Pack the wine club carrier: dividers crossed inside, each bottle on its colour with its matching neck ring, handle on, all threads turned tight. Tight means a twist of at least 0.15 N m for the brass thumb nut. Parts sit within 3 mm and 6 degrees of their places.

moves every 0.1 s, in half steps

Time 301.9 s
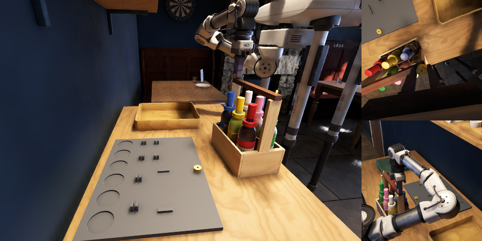C524 R560535431500600499500501600027e535495517

R500500500500514500500
R500500500500512500500
R500500500500512500500
R500500500500512500500
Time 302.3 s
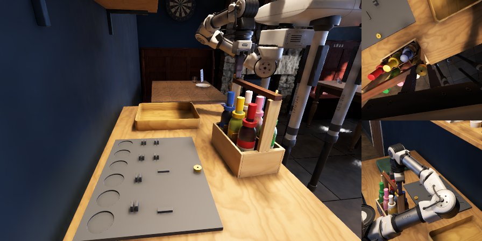C524 R560535431500600499509501600027e536493517

R500500500500512500500
R500500500500512500500
R500500500500510500500
R500500500500510500500e499502498
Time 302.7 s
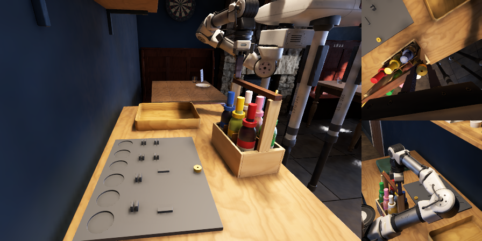C524 R560535431500600499517500599027e537492518

R500500500500512500500e495506498
R500500500500514500500e494508496
R500500500500520500500e492510496
R500500500500528500500
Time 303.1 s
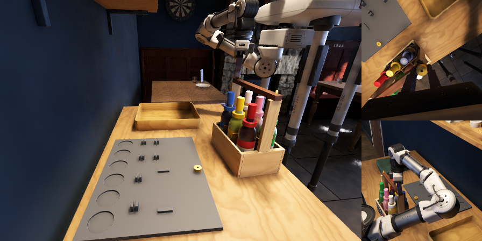C524 R560535431500600500527500596027e536493517

R500500500500532500500
R500500500500532500500
R500500500500496500500
hold
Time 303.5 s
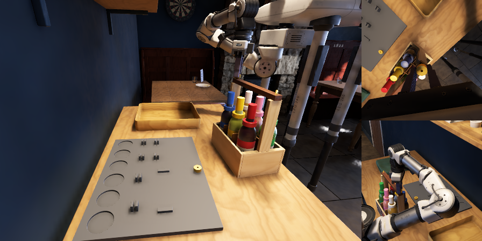C524 R561535431500600500540500592027e537492518

hold
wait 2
R500500500500498500516
R500498500
R500496500
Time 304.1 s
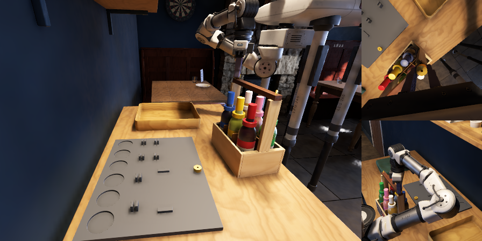C524 R560535431500600500536500593030e536493517

R500496500
R500498500
hold
hold
R500484500
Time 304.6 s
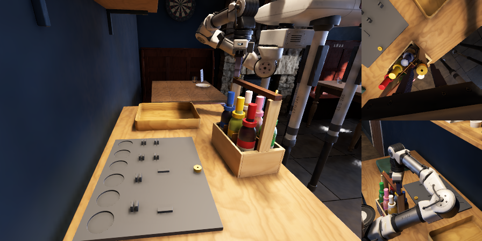C524 R560534431500600500536500593043e536493517

R500468500
R499466498
R494474496500496500500
R486484490500488500500
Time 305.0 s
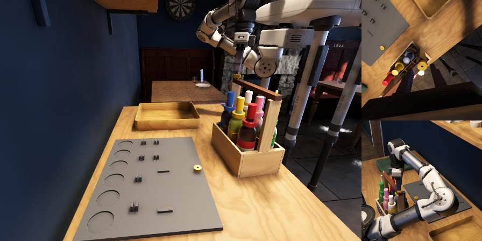C524 R560528431500600499535500594043e537491516

R476490485500482500500
R466498476500474500500
R456502467500468500500
R446512455500464500500
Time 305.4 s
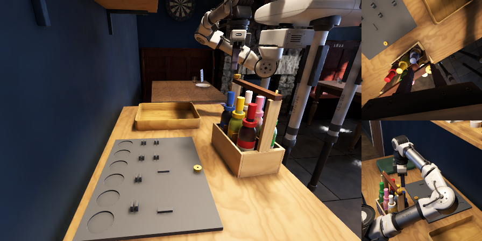C524 R553527426501600500517500598043e534494511

R443524448501462502500
R447538447501462502500
R453546446500462500500e482532455
R459556449500462500500
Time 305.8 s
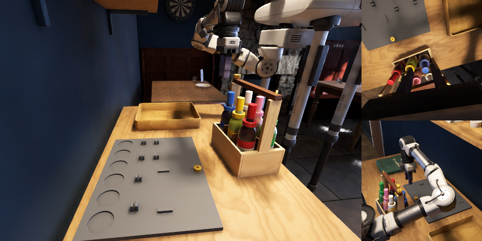C524 R542534415501600500490500600043e529501501

R465562449498462501500
R469568449498462501500e486540460
R472570451500462500500e494514466
R472572451499462503500e497512467
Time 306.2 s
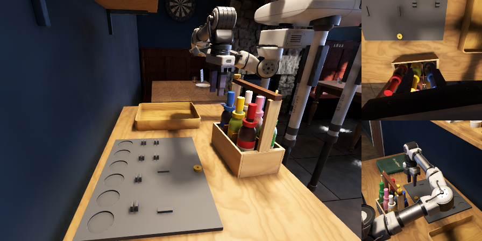C524 R536546406501600500466500594043e527508493

R473572452499464503500e494528464
R474576452498464501500e492542458
R476576451500462500500e494544458
R477574453500462500500e495544457
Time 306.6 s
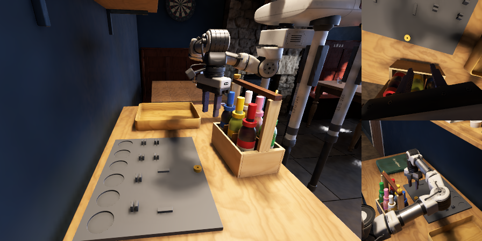C524 R530563394500600500439500580043e526515484

R477574453498462501500e498542458
R477574453498462501500
R477574453498462501500
R479574452501462502500
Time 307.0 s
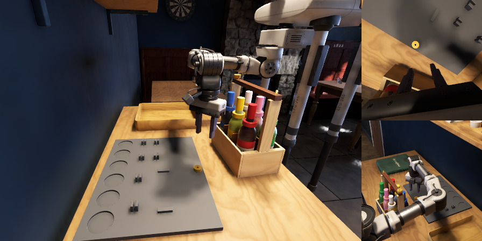C524 R525579384501600500420500560043e526525475

R480574454501464502500
R481568458500468500500
R483556464498472501500
R487538475498480501500
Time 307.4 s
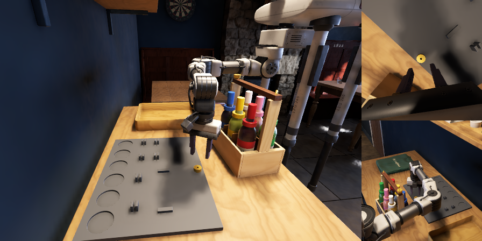C524 R522592376501600501409500541043e528533466

R492524484498488501500
R495510493500494500500
hold
R500500500
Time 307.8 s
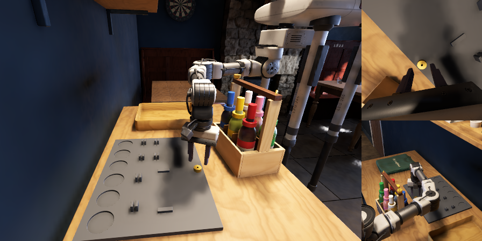C524 R520597373500600500406500533043e528535464

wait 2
R500510500
R500522500498502501500
R500534500
R500538500
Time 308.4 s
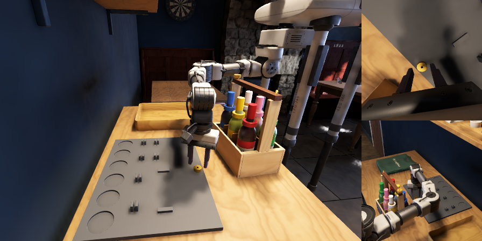C524 R520600373500600500406500534043e528537464

R500530500
R500520500
R500510500
hold
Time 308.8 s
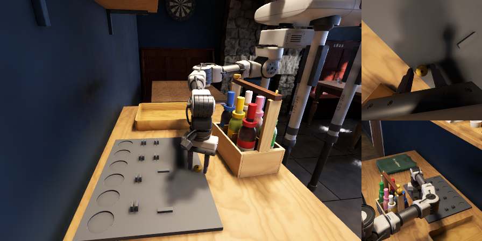C524 R520605373500600500406500534043e529540464

hold
R500498500500500500460
R500498500500500500460
R500500500500500500460
R500500500
